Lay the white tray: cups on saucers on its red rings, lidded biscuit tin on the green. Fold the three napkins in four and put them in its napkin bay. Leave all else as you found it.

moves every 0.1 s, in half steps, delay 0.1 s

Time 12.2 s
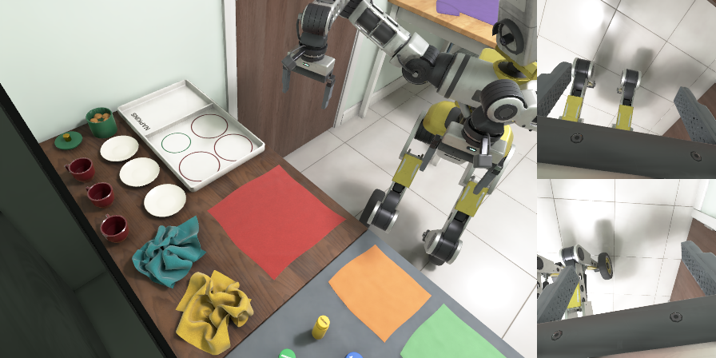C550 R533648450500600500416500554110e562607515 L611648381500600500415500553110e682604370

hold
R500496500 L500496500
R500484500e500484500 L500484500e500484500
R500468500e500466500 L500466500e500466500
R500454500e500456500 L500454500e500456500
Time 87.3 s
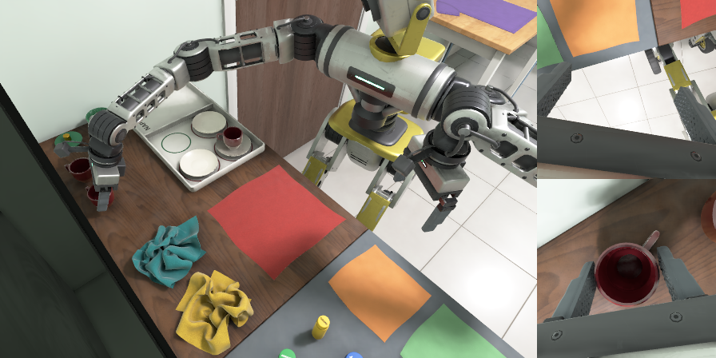C550 R405680385467593484458500591063e460626456 L577634353500600500480500598110e641604331

R500500500500500500496
hold
R500500500500500500496
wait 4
R503488500
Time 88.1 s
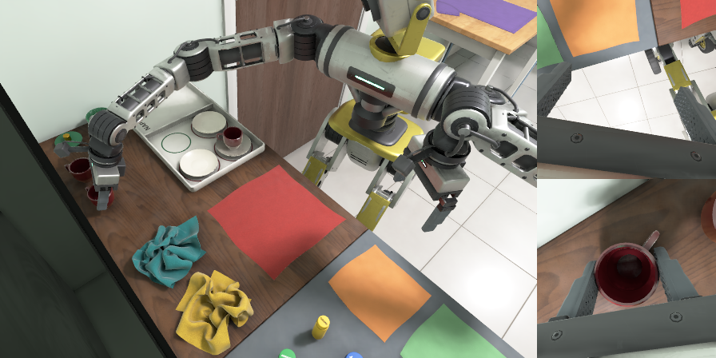C550 R405680385467593484458500591057e460626456 L577634353500600500480500598110e641604332

R504476502
R504470505
R505470506
R516468511500496500500
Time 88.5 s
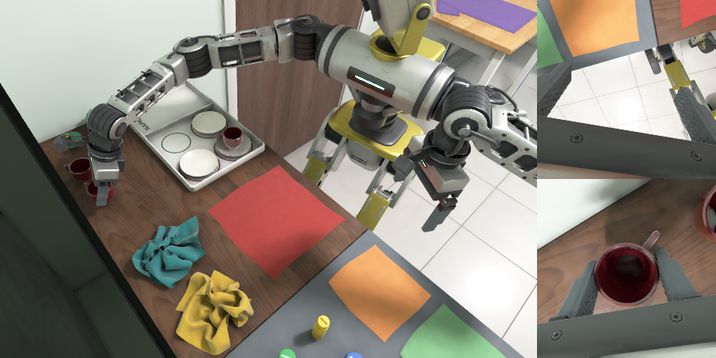C550 R406676386467593485458500591057e459624457 L577634353500600500480500598110e641604331

R528468517500492500500
R539472525502490499500
R547476529502488499500
R556480533500488500500
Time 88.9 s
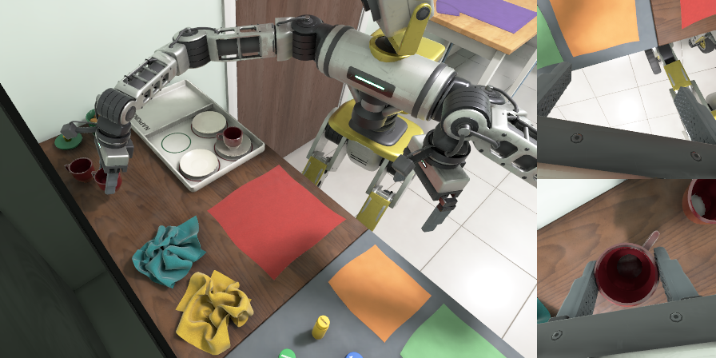C550 R412669390468593483452500588057e458622465 L577634353500600500480500598110e641604331

R562486535499488498500
R565490536499486498500
R568492536502486499500e505488559
R572496538502486499500
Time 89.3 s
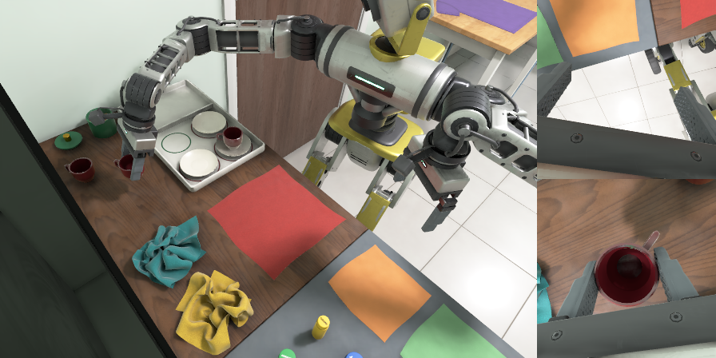C550 R426666398470593479444500583057e458621478 L577634353500600500480500598110e641604331

R572498538502486499500
R570502539502486499500
R570506539500486500500
R568510536499486498500
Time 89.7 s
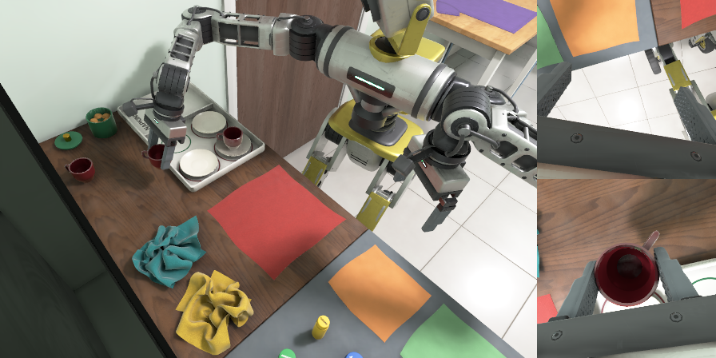C550 R441666407472593477435500576057e460619490 L577634353500600500480500598110e641605332

R564512534500486497500
R560516532502488499500
R553520530500488500500
R542526526500490500500
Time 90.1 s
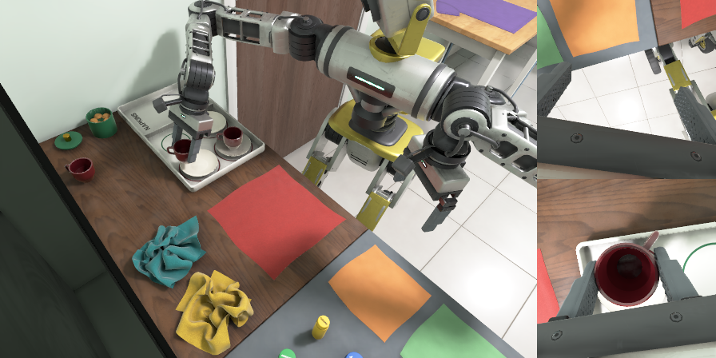C550 R455669414475593474428500569057e463619500 L577634353500600500480500598110e641605331

R533528520500492500500
R519518511500494500500
hold
R500500500
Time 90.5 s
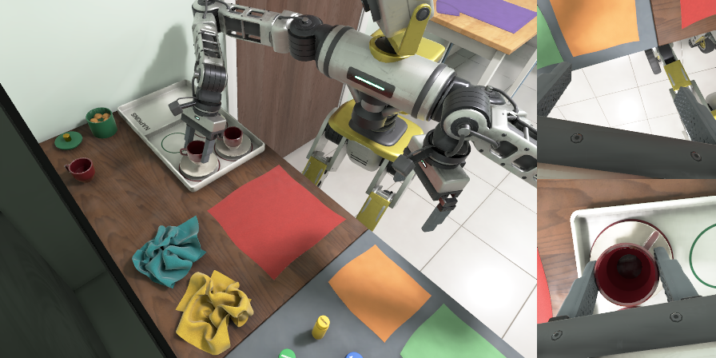C550 R461673418476593472424500565057e465619505 L577634353500600500480500598110e641605331

hold
R500500500
R500506500
R500512500
R500516500
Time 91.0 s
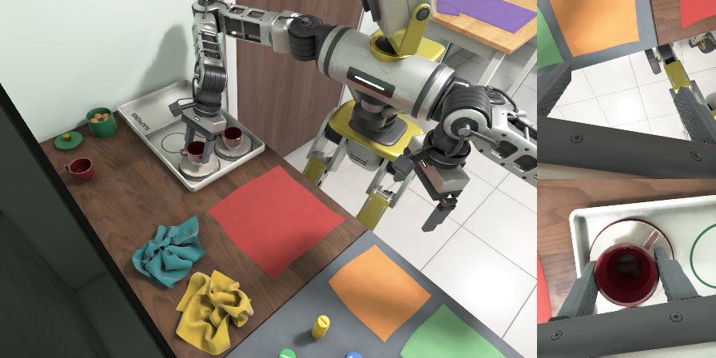C550 R461674418476593473424500565057e465619505 L577634353500600500480500598110e641605331

R500516500
R500512500
R500506500
R500504500
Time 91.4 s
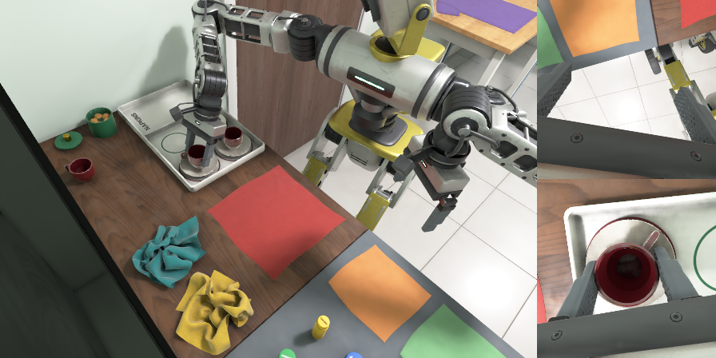C550 R461677418476593473424500565057e465620504 L577634353500600500480500598110e641605331

R500504500
hold
hold
R500504500500500500519
hold
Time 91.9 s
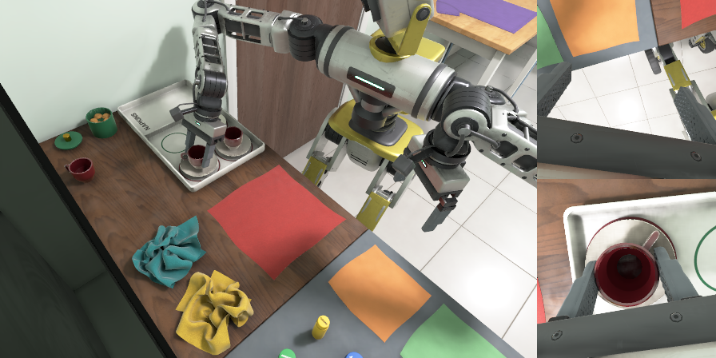C550 R461678418476593472424500565057e465620504 L577634353500600500480500598110e641605331

hold
hold
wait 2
R505480506
R509460511
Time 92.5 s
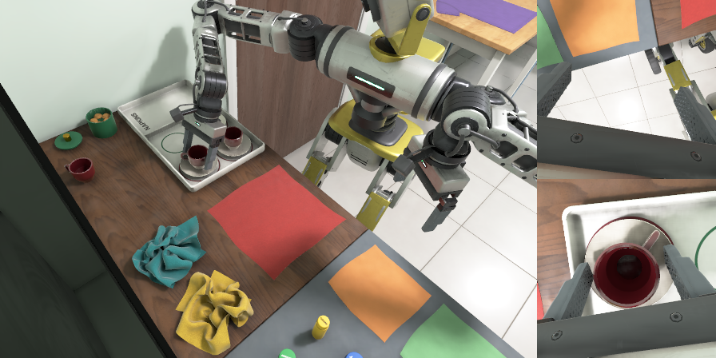C550 R461678418476593472424500565076e465620504 L577634353500600500480500598110e641605332

R511452514
R509456511
R484462505500502500500
R459470499
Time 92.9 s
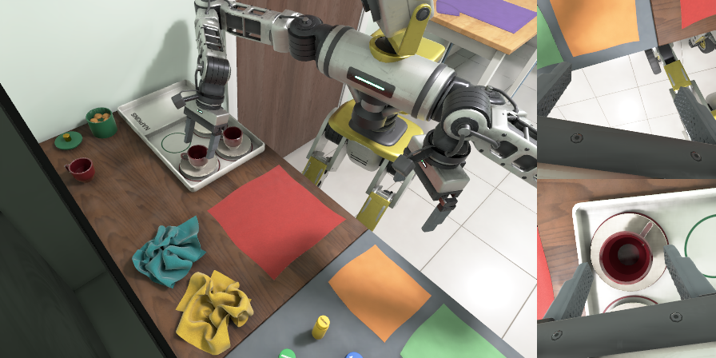C550 R463669420476593472424500565076e466618507 L577634353500600500480500598110e641605331

R441478495500504500500
R431482492500504500500
R424484490498504501500
R421488490498506501500
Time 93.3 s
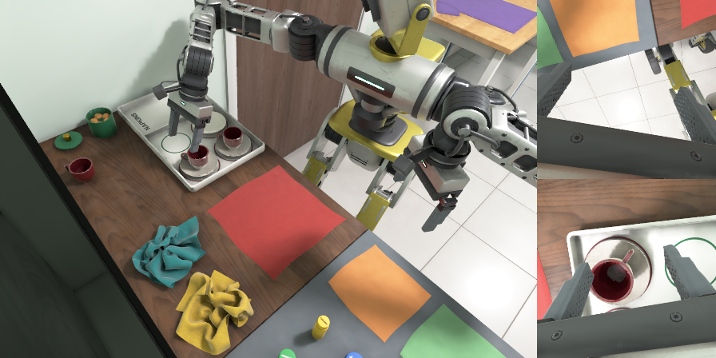C550 R451663419476593473426500567076e466617506 L577634353500600500480500598110e641605331

R417490490498506501500e487496477
R415492487500506503500
R412494487498506504500
R412498487
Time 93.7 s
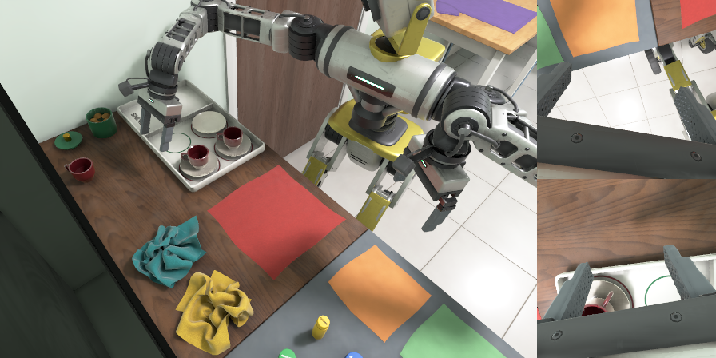C550 R433661417474593473429500570076e464617502 L577634353500600500480500598110e641604332

R413500488498504501500
R415502487498506501500
R416504486500506503500
R421508485498506504500
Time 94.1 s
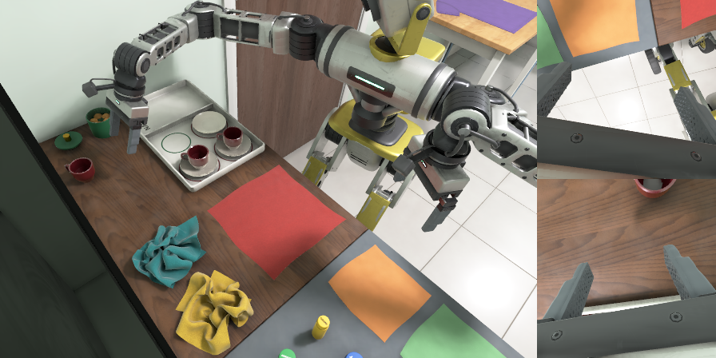C550 R414661414472592473431501573076e460618493 L577634353500600500480500598110e641604331

R425512484
R429518486500504503500
R441526485500506503500
R453530485
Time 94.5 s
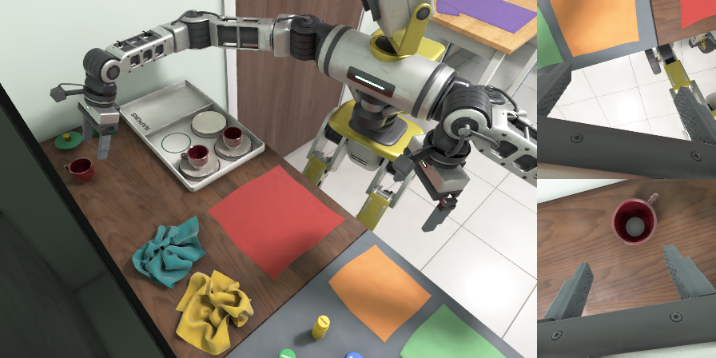C550 R397664411470592474434500575076e458620482 L577634353500600500480500598110e641604331

R473520491498502501500
hold
hold
hold
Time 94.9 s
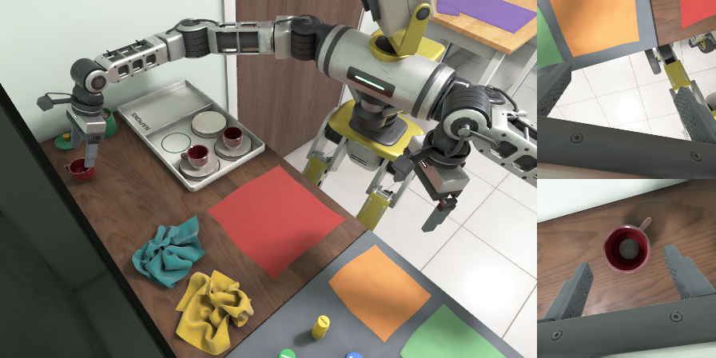C550 R391668409469591473435500576076e458622475 L577634353500600500480500598110e641604331

R498512497
R492522493
R491528492
R488530491
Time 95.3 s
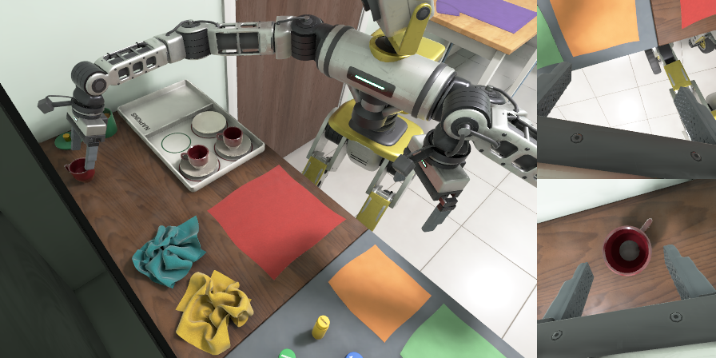C550 R390670408469591474435500576076e458622474 L577634353500600500480500598110e641604331

R487534490e501504479
R488534491
R491528492
R492522493
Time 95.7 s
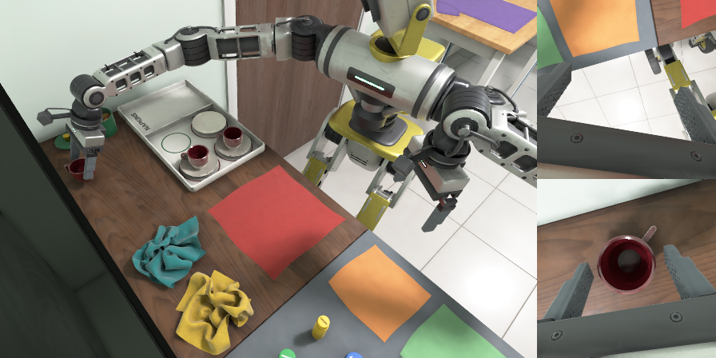C550 R388677406469591474435500576076e458624469 L577634353500600500480500598110e641605331

R495514496
hold
hold
R500498500500500500496
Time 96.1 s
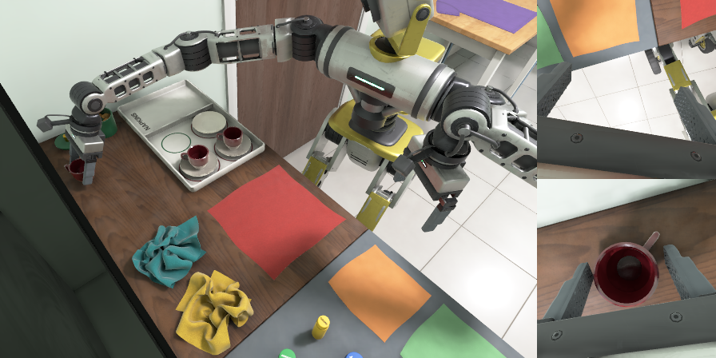C550 R387680405469591473435500576076e458625467 L577634353500600500480500598110e641605331

R500500500
R500500500500500500496
hold
R500500500500500500496
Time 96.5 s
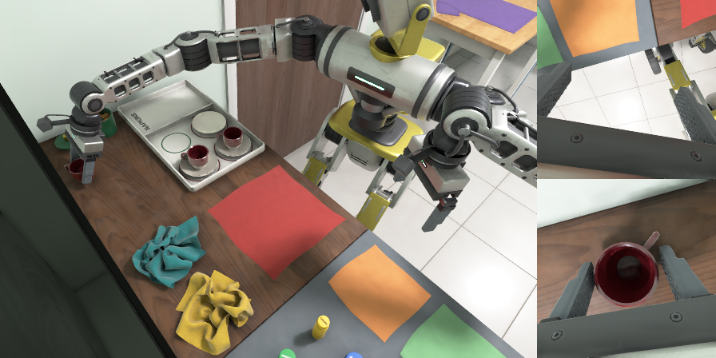C550 R387680405469591473435500576068e458625467 L577634353500600500480500598110e641605331

hold
R500500500500500500496
hold
R500500500500500500496
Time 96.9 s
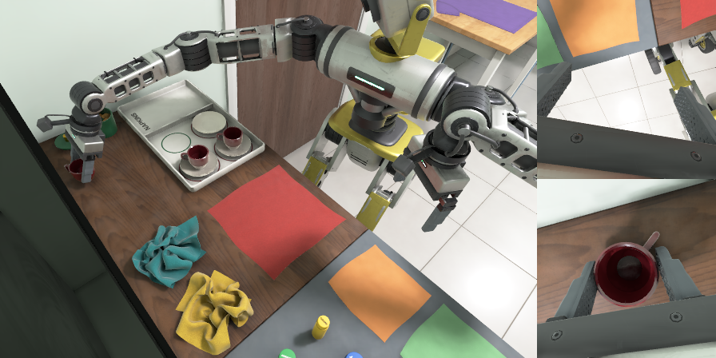C550 R387680405469591473435500576060e458625467 L577634353500600500480500598110e641605331

hold
R500500500500500500496
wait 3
R503488500
R504476502e500482510
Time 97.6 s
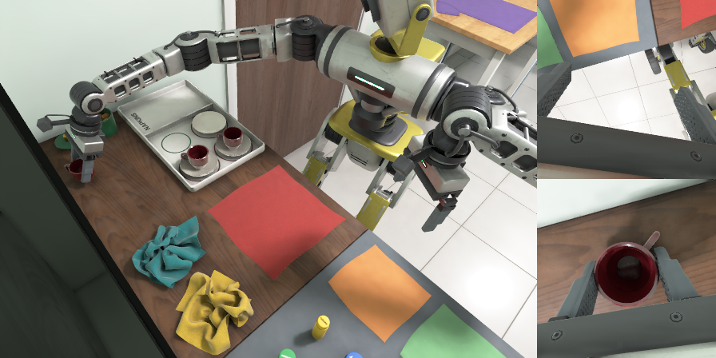C550 R387680405469591473435500576057e458625467 L577634353500600500480500598110e641605331

R504468505
R505470506
R517472512500498500500
R530470520500494500500
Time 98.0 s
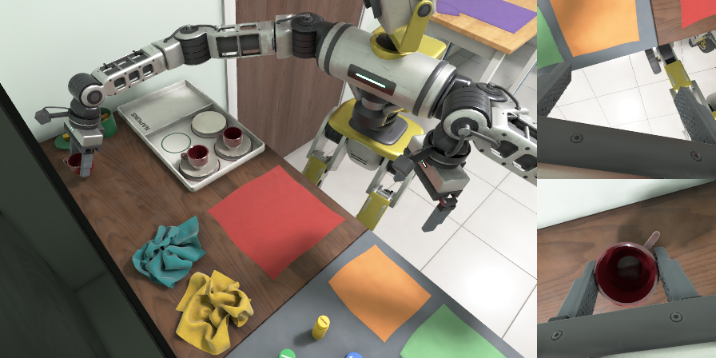C550 R388675406469591474435500576057e458622469 L577634353500600500480500598110e641604331

R540474530500490500500
R546480533500490500500
R554484537500490500500
R559486541502490499500
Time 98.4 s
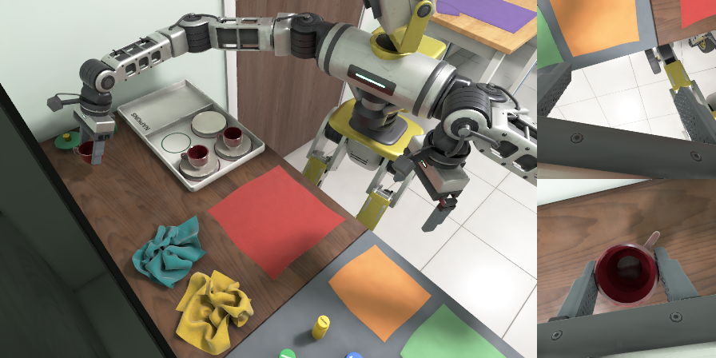C550 R396669412470591472431500573057e458620483 L577634353500600500480500598110e641604332

R563490543500488497500
R564492544499488498500
R567492545499488498500
R569494548502486499500
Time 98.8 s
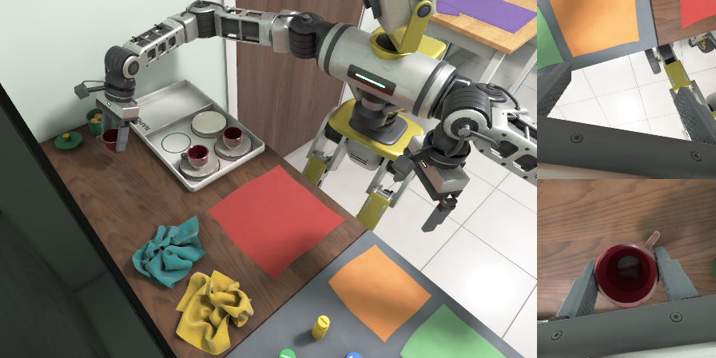C550 R409667421472591469425500567057e463618499 L577634353500600500480500598110e641604332

R572496548502486499500
R572498548500486500500
R572500548499486498500
R572502551499486498500
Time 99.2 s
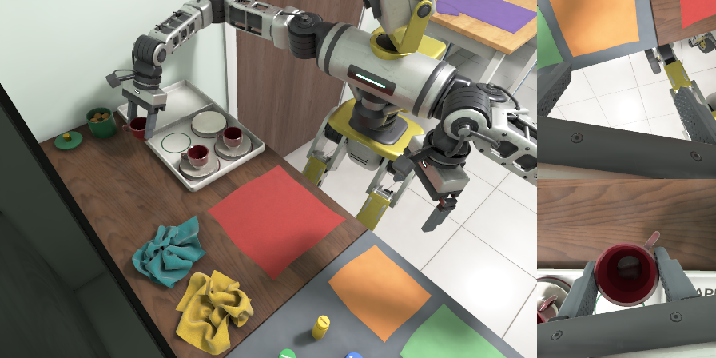C550 R424665432475591467419499559057e471614514 L577634353500600500480500598110e641604331

R570502549500486500500e552484558
R569504548502488499500e555484551
R568506546500488497500e556482547
R567508545500488500500e561482547
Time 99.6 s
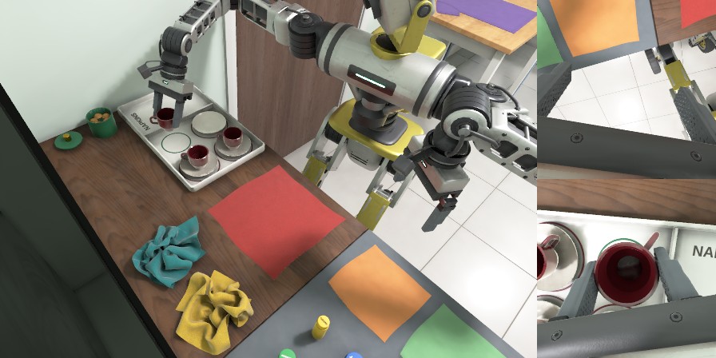C550 R440666443479591465414500550057e482610527 L577634353500600500480500598110e641604332

R563508543500488500500
R559510541500488500500
R555514539502490499500
R550516535499490498500
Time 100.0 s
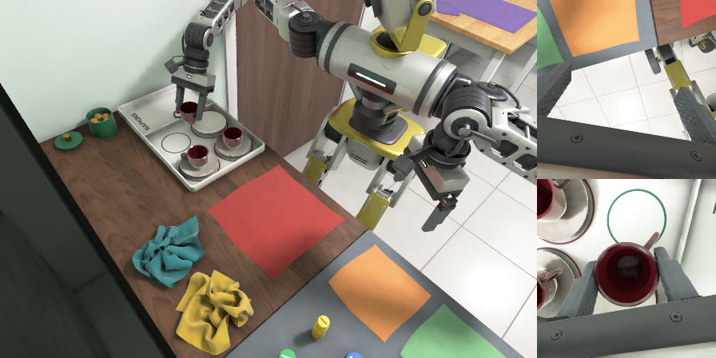C550 R454668453482591463409499542057e495605536 L577634353500600500480500598110e642603332

R543522530499490498500
R534524524500492500500
R519516515
R506506505
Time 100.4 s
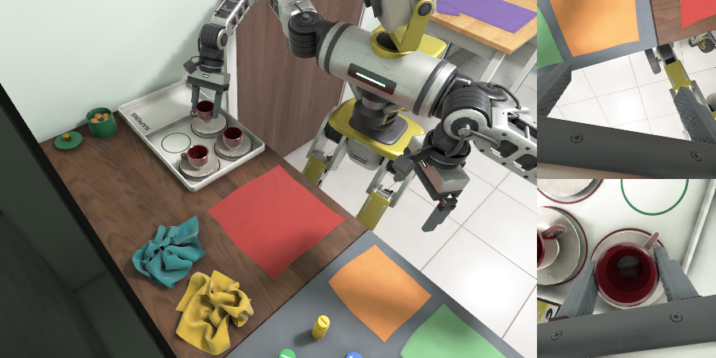C550 R463673459485591461407500536057e506602541 L577634353500600500480500598110e642603332

hold
hold
R500506500
R500512500
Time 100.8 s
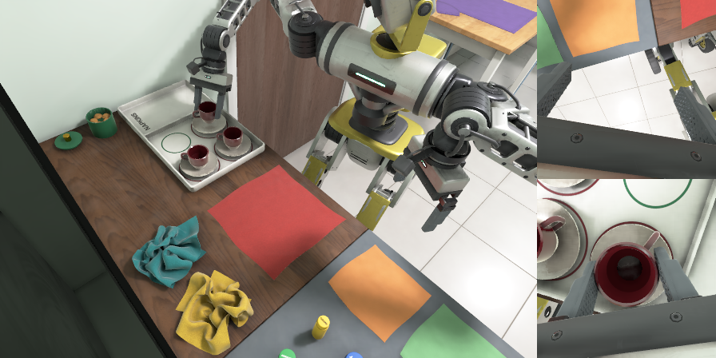C550 R464673460485591462407500536057e506602541 L577634353500600500480500598110e642603332

R500516500
R498516501
R498510501
R500506500
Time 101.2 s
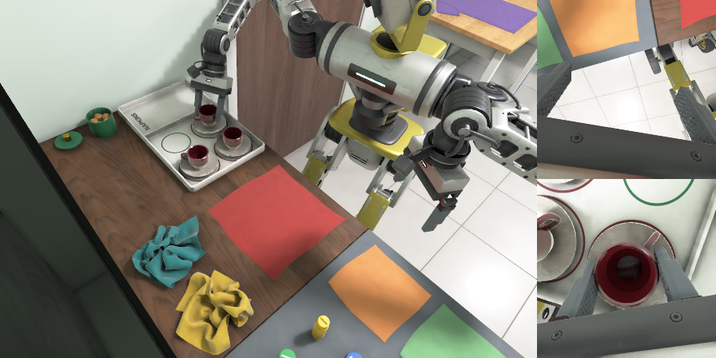C550 R464677460485591461407500536057e505602540 L577634353500600500480500598110e642603332

R502506499
R500506500
hold
hold
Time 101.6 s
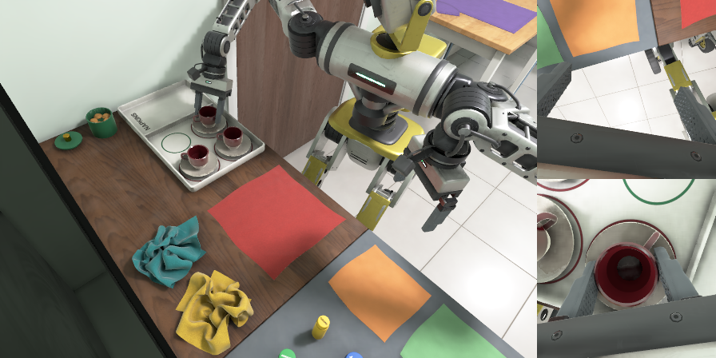C550 R464678460485591461407500536057e504602540 L577634353500600500480500598110e642603332

R500502500502500499519
hold
R500502500
hold
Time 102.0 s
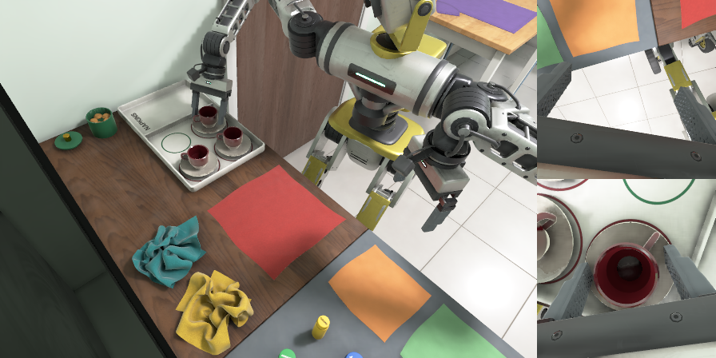C550 R464678460486591462407500536076e504602540 L577634353500600500480500598110e642603332

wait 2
R502486506
R503472510e529500511
R504468512
R506468511
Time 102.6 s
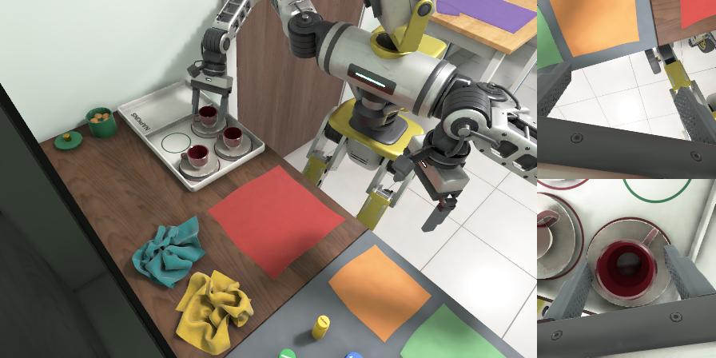C550 R464675461485591462407500536076e507602541 L577634353500600500480500598110e641604331

R506468511
R500468510500502500500
R476468501500514500500
R448468492500528500503
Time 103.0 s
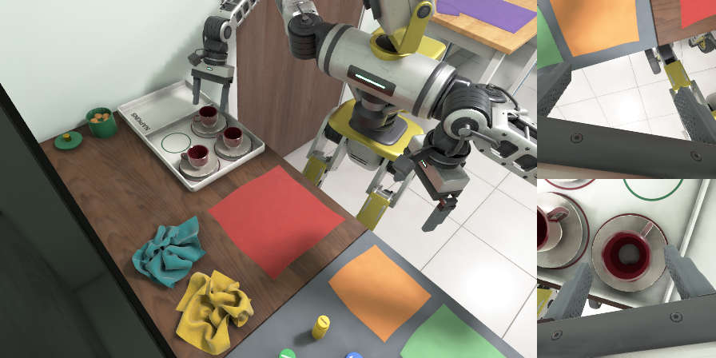C550 R465668463485591462407500536076e512601543 L577634353500600500480500598110e641604332

R435476487500536500500
R429484486500538500500
R427488488500536500500
R427490488502536499503e442516477
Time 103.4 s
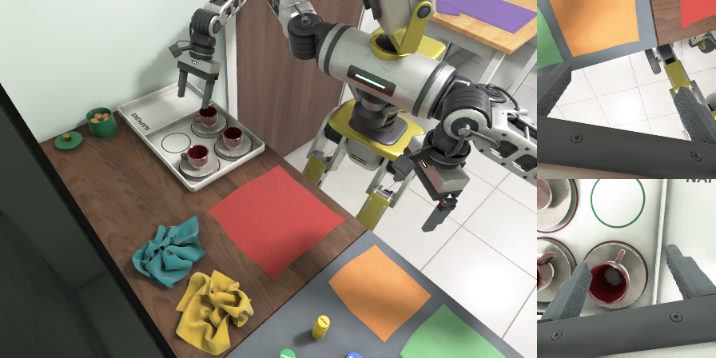C550 R452662461477591467418500558079e503601539 L577634353500600500480500598110e641604332

R429492489502536499500
R427492490500536500500
R427496490500536500500
R429496489500536500503
